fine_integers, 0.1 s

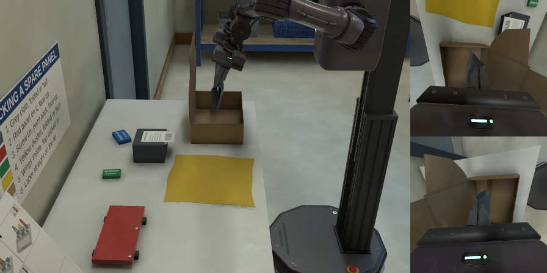R 485 -147 1036, 34 0 -94, -94 0 -34, 2. L 484 59 1037, 34 0 -94, 94 1 34, 2. Base. Camera 472 1637 1714, 3 -87 -50, -100 -4 0
48490,-14749,103646,-20310,20296,-3613,237,48362,5910,103676,20274,20414,3569,177,0,0,0

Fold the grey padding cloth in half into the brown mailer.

48455,-14621,103683,-20304,20295,-3632,0,48321,6039,103682,20269,20403,3575,0,4,53,0
